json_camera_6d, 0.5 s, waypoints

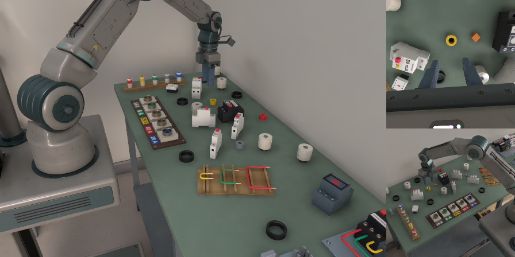R 57 -186 1218, 0 85 52, 36 49 -79, 42. Base. Camera 1378, 0 -85 -52
{"arm": {"position": [0.057, -0.186, 1.218], "rotation": [0.932, -0.190, 0.309, 0.363, 0.487, -0.794], "gripper": 0.042}, "base": [0.000, 0.000, 0.000]}

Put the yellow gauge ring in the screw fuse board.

{"arm": {"position": [0.080, -0.138, 1.255], "rotation": [0.932, -0.194, 0.307, 0.363, 0.488, -0.794], "gripper": 0.042}, "base": [0.000, 0.000, 0.000]}
